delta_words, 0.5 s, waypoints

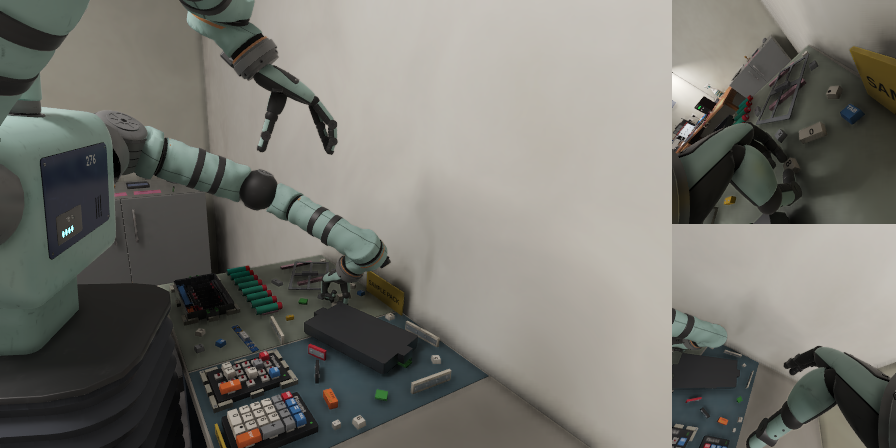R -58 72 614, 0 100 0, 99 0 12, 81, tips 13 -10 103, 18 89 104, 3 90 105. L 7 491 892, 0 100 0, 76 0 -65, 5, tips 14 -26 90, 15 -50 91, 6 -36 60. Base. Camera 1297, 1 30 95, 100 -2 0

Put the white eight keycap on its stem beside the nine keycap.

R right 0 L left 1 up 27 near 1 close 5t500496499i500504499m500500495 B500500500
